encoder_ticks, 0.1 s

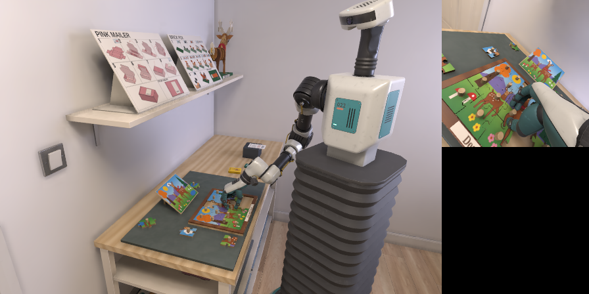R joints -40 22 116 -19 -53 71, 227 -375 42, 5 1 -100, 72 -69 2, 22, tips 15 28 125, 24 65 126, 7 65 125, -10 40 63, -22 41 56. Torso joints 431. Base. Camera 971 403 742, -61 -71 -36, -76 65 1
1589,2302,3366,1828,1441,2860,22,15,28,125,24,65,126,7,65,125,-10,40,63,-22,41,56,431,0,0,2048

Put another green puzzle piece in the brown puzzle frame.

1577,2322,3408,1842,1407,2863,21,15,29,124,24,66,126,7,64,125,-10,40,64,-22,41,57,431,0,0,2048
